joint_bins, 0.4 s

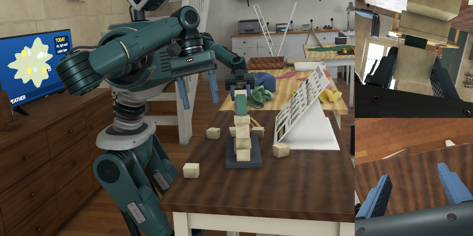R joints 101 89 -76 138 -87 108 -42, 303 -364 289, 19 -19 -96, -98 -1 -19, 66. L joints 66 78 -89 128 138 -31 105, 345 125 191, 12 -90 -42, 99 13 0, 43. Torso joints 414. Base. Camera 522 -1350 522, -27 93 -26, 96 26 -7

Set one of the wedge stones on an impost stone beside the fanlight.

128 128 128 128 128 128 128 152 121 126 127 124 131 130 118 80 128 128 128 128
